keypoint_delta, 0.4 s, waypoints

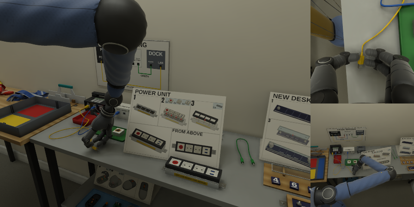R -290 571 885, -43 90 5, 54 21 81, 11, tips 0 -18 158, 15 16 160, -15 16 160. Base. Camera 593, 0 38 92, 100 0 0

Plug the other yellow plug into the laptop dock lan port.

R511515495483490510478489502t500500499i500500499m500499500 B500500500
